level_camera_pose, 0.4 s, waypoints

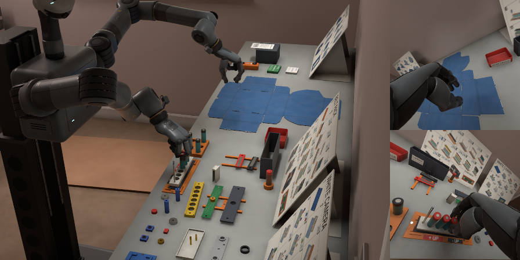R -71 873 1462, 7 100 2, 81 -4 -58, 12, tips 16 32 124, 25 64 125, 6 58 124, -14 43 56. L 121 767 1853, 1 100 0, -99 1 -16, 24, tips 17 -27 124, 25 -67 125, 6 -67 124, -13 -40 67. Base. Camera 1789, -1 47 88, 100 3 0
R482718615507600502581496442012t500500500i500500500m500500500r500500500 L530692713501600500401501484024t500500500i500500500m500500500r500500500 B500500500

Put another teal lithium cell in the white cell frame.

R482713615506600502581496442021t500497500i500501500m500506501r500497506 Lr500500499
